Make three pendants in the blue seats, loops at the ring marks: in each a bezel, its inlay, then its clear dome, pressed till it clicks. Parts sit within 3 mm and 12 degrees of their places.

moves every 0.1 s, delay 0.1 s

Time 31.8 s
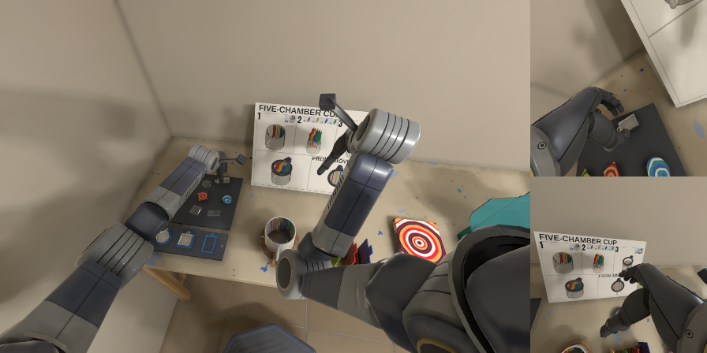C551 R541601350469593520559502581096t515488623i521606624m504606625r487607622l472604602e519618284 L460663387500600500503500400034t515478624i523429625m506428625r490460566l479461560e433600287

hold
L500504498
L500508498
L500511498
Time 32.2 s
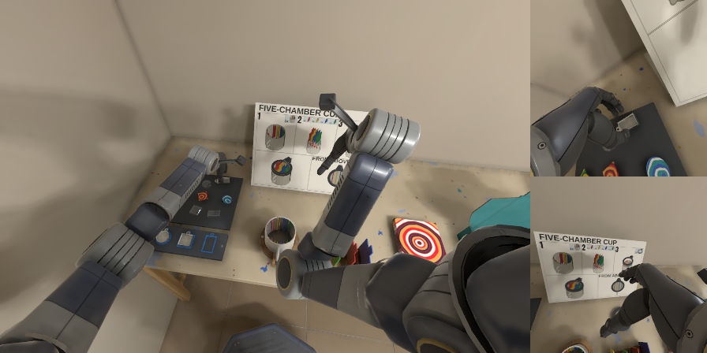C551 R541601350469593520559502581096t515488623i521606624m504606625r487607622l472604602e519618284 L460665386500600500503500400034t515478624i523429625m506428625r490460566l479461560e434600287

L501511499
L500509499
L500505499
L500502499
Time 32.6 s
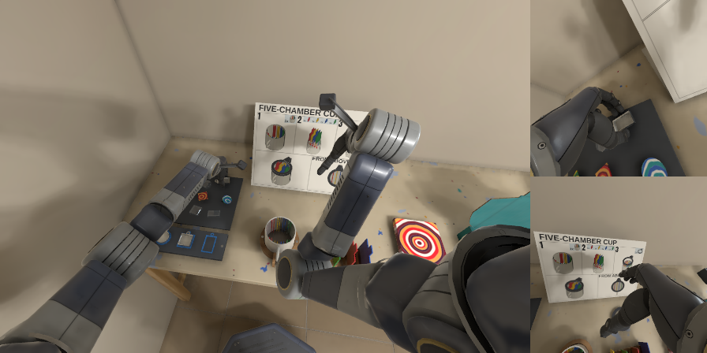C551 R541601350469593520559502581096t515488623i521606624m504606625r487607622l472604602e519618284 L460669386500600500503500400034t515478624i523429625m506428625r490460566l479461560e436600287

L500501498
L500500498
hold
Lt499500500
hold
Lt500496500i500503500m500504500
Li500504500m500505500
Lt500496500
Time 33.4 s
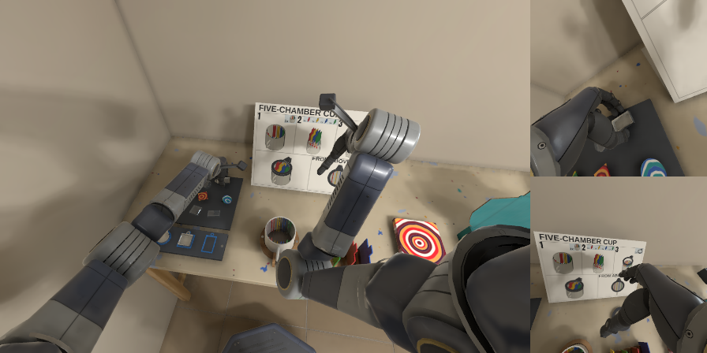C551 R541601350469593520559502581096t515488623i521606624m504606625r487607622l472604602e519618284 L461670387500600500503500400034t515478624i523429625m506429625r490460566l479461560e436600288

Lt500496500i500504500m500505500
Lt500496500i500504500m500505500
Lt500496500i500504500m500505500
Lt499500500i500505500m500499500
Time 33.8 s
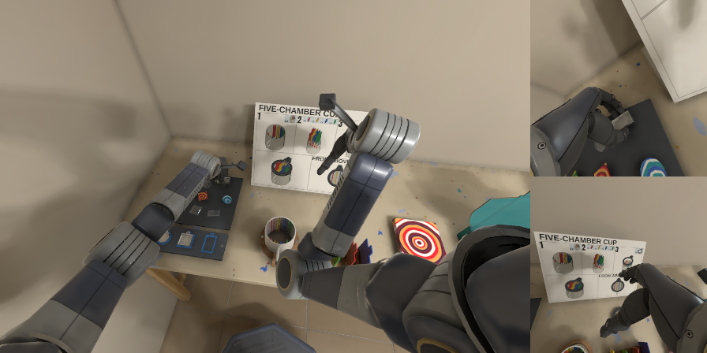C551 R541601350469593520559502581096t515488623i521606624m504606625r487607622l472604602e519618285 L461670387500600500503500400025t515475625i524434625m506435625r490460566l479461560e436600288

Lt500496499i500501500m500501499r500500499
Lt500491498i500502499m500503498r500500498l500500498
Lt501489498m500505499r500500497l501500497
Lt501490498i499503499r500500497
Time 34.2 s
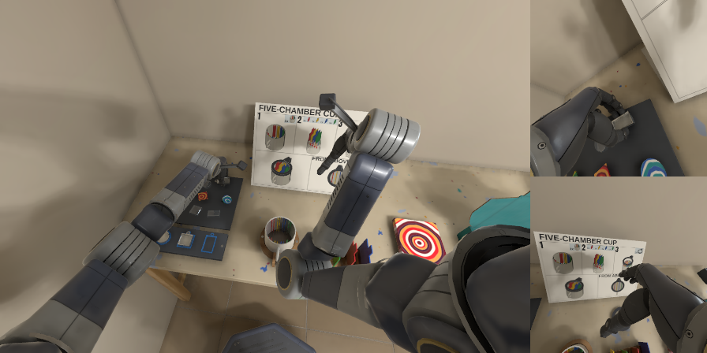C551 R541601350469593520559502581096t515488623i521606624m504606625r487607622l472604602e519618284 L461670387500600500503500400024t515475624i524436625m506435625r490460566l479461559e436600288

L500496499r500500497l501499497
L500492499m500505498r500500497
L500486499
L499483498i500504499r500500497l500500498
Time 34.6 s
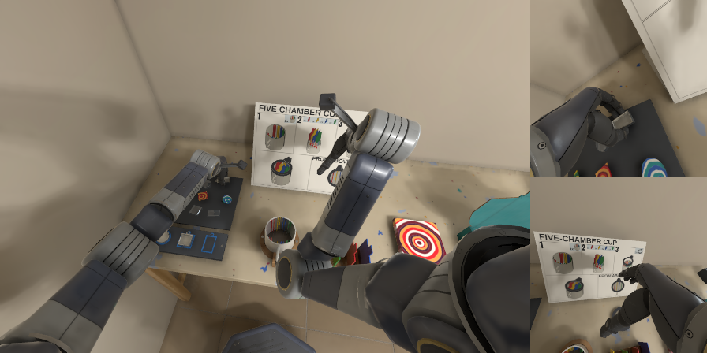C551 R541601350469593520559503581096t515488623i521606624m504606625r487607622l472604602e519618284 L461668386500600500503500400023t515473624i523435625m506436626r490460562l479460555e435601287

L499485495500503500500
L500489490500507500500
L499494479500516500500r500499497l500499498
L498498466500526500500e471517475
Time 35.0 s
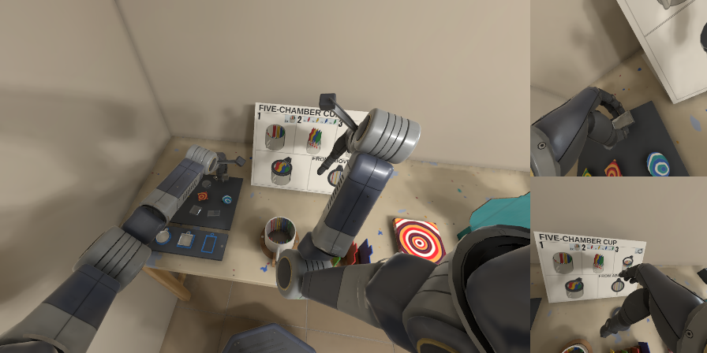C551 R541601350469593520559503581096t515488623i521606624m504606625r487607622l472604602e519618284 L460662384500600500495500400023t515473624i524435625m506436625r490460559l479460554e429604283

L497499456500534500500
L497499451500538499500
L497500449500540499500r500499499l500499499
L497500448499541500500
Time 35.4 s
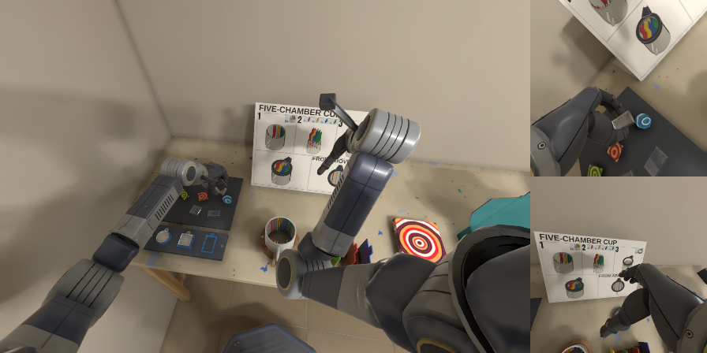C551 R541601350469593520559503581096t515488623i521606624m504606625r487607622l472604602e519618285 L459662365500600500447500415023t515473624i524435625m506436625r490459557l479459552e417612269

L497500448499541500500
L497499449499541499500r499499499
L498500449499541499500e488499489
L498501450499540500500
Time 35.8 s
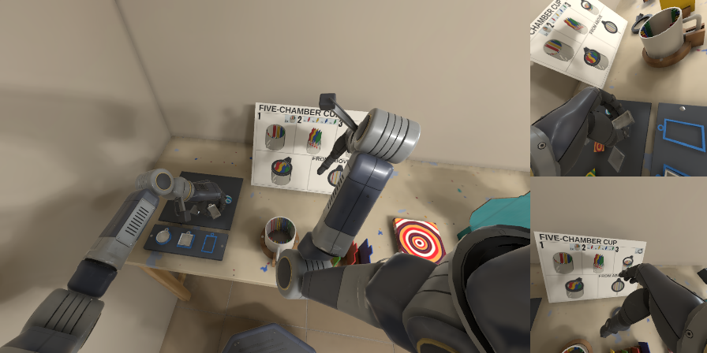C551 R541601350469593520559503581096t515488623i521606624m504606625r487607622l472604602e519618285 L458662343500600501408500461023t515473624i524435625m506436625r490458556l478458551e412614261

L497503454499536500500
L498505460499531500500
L499505473499521500500
L499504486499511500500
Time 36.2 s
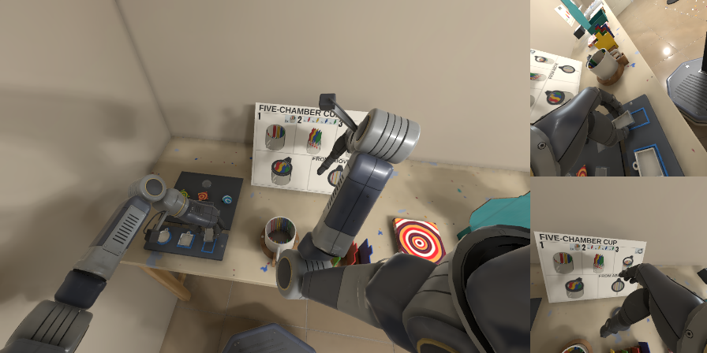C551 R541601350469593520559502581096t515488623i521606624m504606625r487607622l472604602e519618285 L457663327500600501400500506023t515473624i524435625m506436625r490458556l478458551e410614258

L499502494
L500500497499501500500
hold
hold
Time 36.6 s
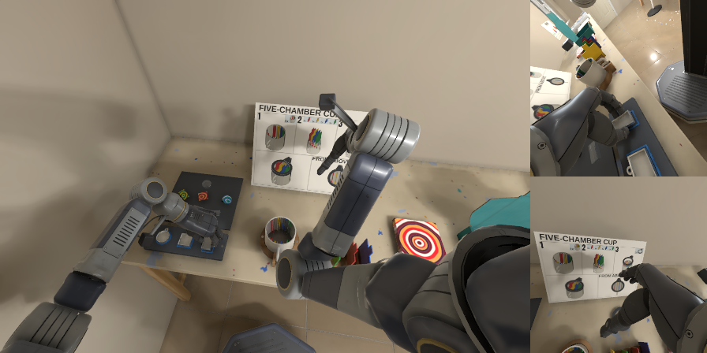C551 R541601350469593520559502581096t515488623i521606624m504606625r487607622l472604602e519618284 L457665323500600500401500516023t515473624i524435625m506436625r490458556l478458551e410614258

hold
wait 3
L501503500500503500500
L501506500500504500500
L501506500500503500500
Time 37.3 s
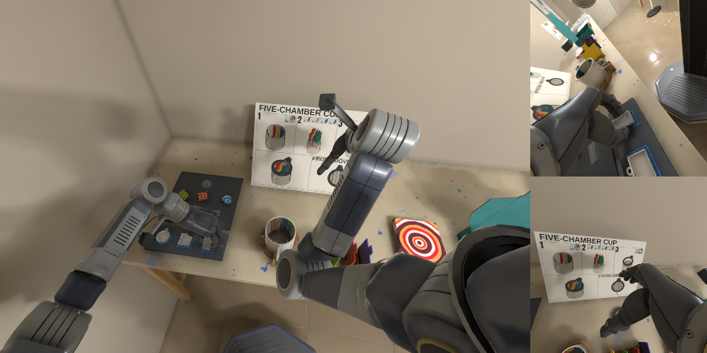C551 R541601350469593520559502581096t515488623i521606624m504606625r487607622l472604602e519618285 L457665323500600500401500517023t515473624i524435625m506436625r490458556l478458551e410614259

L500504499
L500502499
hold
hold
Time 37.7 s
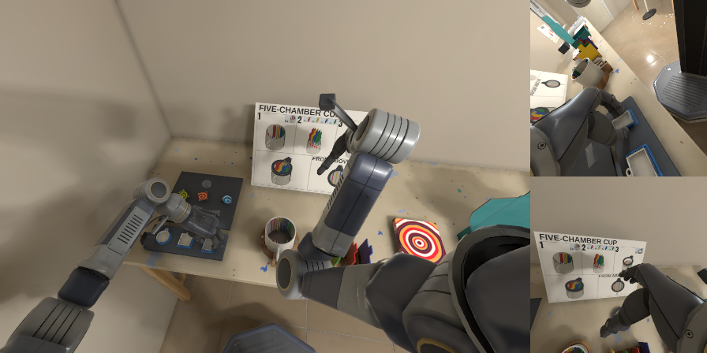C551 R541601350469593520559502581096t515488623i521606624m504606625r487607622l472604602e519618284 L457667323500600500402500520023t515473624i524435625m506436625r490458556l478458551e410614259

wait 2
Lt500495499i500502499m500502499
Lt500499500i500501500m500501500
Lt500502500i500498500m500499500
Lt500503500i500497500m500497500
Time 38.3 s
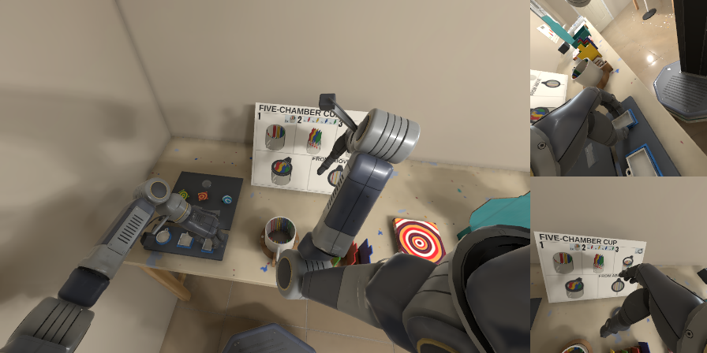C551 R541601350469593520559502581096t515488623i521606624m504606625r487607622l472604602e519618284 L457667323500600500402500520024t515474625i524435625m506435625r490458556l478458551e410614259

Lt500503500i500496500m500496500
Lm500496500r500500501
Lt500501500i500498500m500497500r500500503l501502502
Lm500498500r500501504l501503503
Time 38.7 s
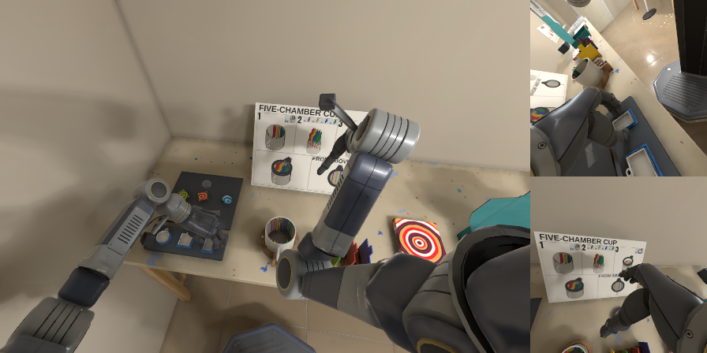C551 R541601350469593520559502581096t515488623i521606624m504606625r487607622l472604602e519618284 L457667323500600500402500520031t515477625i524431625m506432625r490458556l478458551e410614259

Li500499500r500502507l500502505
Lr500501505
L500493499l500500502
L500483499r500500502l501500502
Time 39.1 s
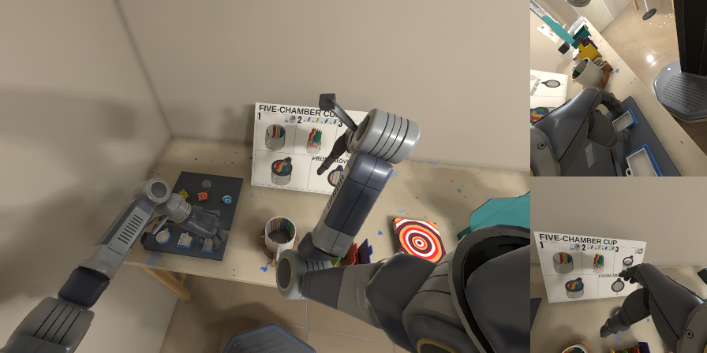C551 R541601350469593520559502581096t515488623i521606624m504606625r487607622l472604602e519618285 L457667323500600500402500520033t515477625i524430625m506430625r490460563l478461556e410614259

L500470499t500499500r500500502e492493504
L501458499r500500502e489489507
L500455500501500500500r500500502l500500502
L498460503503500500500
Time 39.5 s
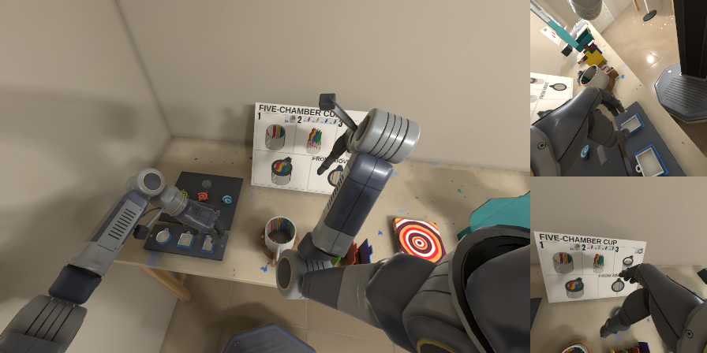C551 R541601350469593520559502581096t515488623i521606624m504606625r487607622l472604602e519618285 L457655323500600500402500520032t515477625i524430625m506430625r490459565l479461558e407611261

L496473508508500500500
L491487516514500500500
L488497522518500499500
L487500523520500499500
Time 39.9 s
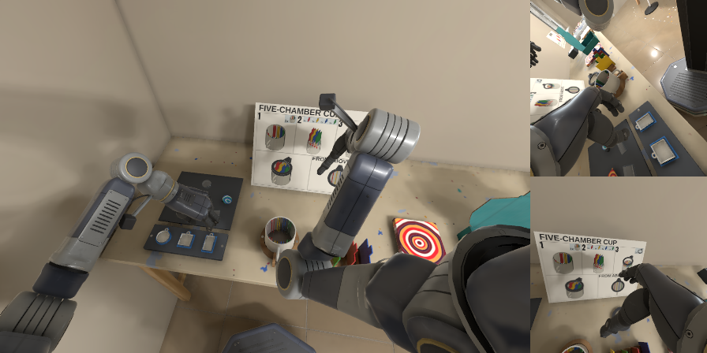C551 R541601350469593520559502581096t515488623i521606624m504606625r487607622l472604602e519618285 L454643329500599516402497520032t515477625i524430625m506430625r490459566l478461559e404610260

L489500519517500500500
L494500511511500500500
L498500505505500500500
L500500501502500500500
